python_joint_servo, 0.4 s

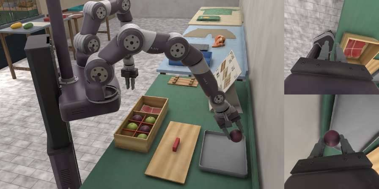R joints 13 49 42 57 0 4 -91, 599 -317 132, 45 -11 -88, -86 19 -47, 52. L joints 27 27 46 108 -60 0 -94, 300 309 140, -1 0 -100, 80 -60 0, 22. Torso joints 855. Base. Camera -51 -1064 809, 26 85 -46, 95 -32 -4
right.servo_j([0.234, 0.860, 0.735, 0.999, -0.007, 0.062, -1.581])
right.gripper.move(0.052)
left.servo_j([0.466, 0.467, 0.797, 1.879, -1.039, 0.003, -1.645])
left.gripper.move(0.022)
torso.move(0.855)
base.move(0.000, 0.000, 0.000)

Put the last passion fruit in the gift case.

right.servo_j([0.234, 0.808, 0.748, 1.015, -0.015, 0.086, -1.574])
right.gripper.move(0.050)
left.servo_j([0.466, 0.466, 0.797, 1.880, -1.039, 0.003, -1.645])
